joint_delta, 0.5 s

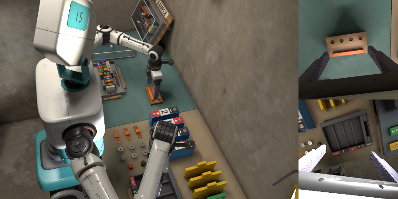R joints 101 80 -69 130 -66 113 -100, 289 -330 267, 0 0 -100, -42 -91 0, 128. L joints 72 50 -76 99 78 -92 46, 470 256 62, 0 0 -100, -3 -100 0, 114. Torso joints 307. Base. Camera 71 -748 1187, 24 62 -75, 95 -30 6

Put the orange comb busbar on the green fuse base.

R487506498507490489496500 L477502491495481528493500 T507 B500500500
